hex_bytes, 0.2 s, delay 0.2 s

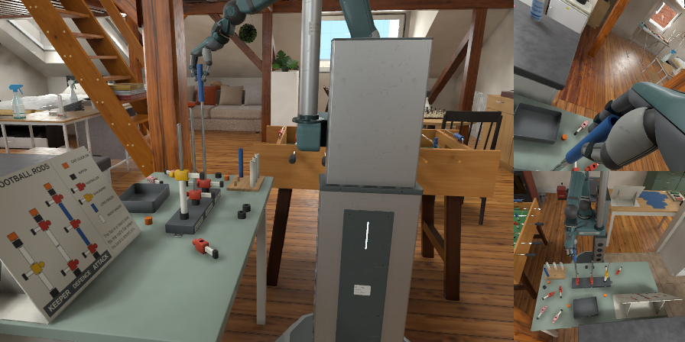R -191 60 1327, -8 99 -13, -87 0 49, 11, tips 15 33 124, 21 60 125, 4 58 125. Base. Camera 504, 0 28 96, 100 0 0

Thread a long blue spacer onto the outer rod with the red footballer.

7C07F78F278891C938FFF800800800800800800800800800800800800
